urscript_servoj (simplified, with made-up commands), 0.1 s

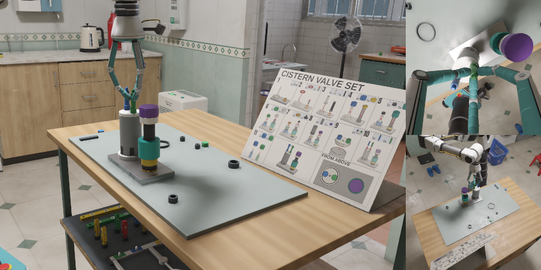R joints 62 107 -55 122 -82 89 5, 302 -449 1007, 2 -3 -100, -97 -24 -2, 7, tips 0 -11 198, 10 6 199, -7 4 199. Torso joints 349. Base. Camera -410 -1216 1240, 76 57 -31, 61 -80 3
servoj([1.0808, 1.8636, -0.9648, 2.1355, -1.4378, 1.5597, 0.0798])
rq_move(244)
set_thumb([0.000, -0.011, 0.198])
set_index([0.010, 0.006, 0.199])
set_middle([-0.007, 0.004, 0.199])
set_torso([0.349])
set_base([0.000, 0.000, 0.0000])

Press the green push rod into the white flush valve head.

servoj([1.0797, 1.8640, -0.9681, 2.1346, -1.4394, 1.5554, 0.0784])
rq_move(245)
set_thumb([0.000, 0.005, 0.193])
set_index([-0.011, -0.007, 0.189])
set_middle([0.014, -0.009, 0.189])
set_base([0.000, 0.000, 0.0003])
